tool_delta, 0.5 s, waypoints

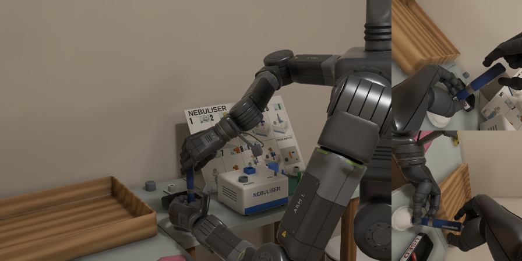R -34 432 1263, -42 76 49, -78 -3 -62, 17, tips 15 24 124, 15 70 126, 7 43 73, -10 40 65, -21 39 59. L -40 527 1260, 23 10 97, 97 0 -24, 14, tips 15 -31 125, 24 -60 126, 6 -60 125, -10 -43 56, -22 -42 51. Base. Camera 600, -1 25 97, 100 5 0

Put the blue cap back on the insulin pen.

R481501479500501500494t500504500i500494500m500500500r500500502l500500500 L499500500500500500486t501485496i498508497m499506497r500500500l501501501
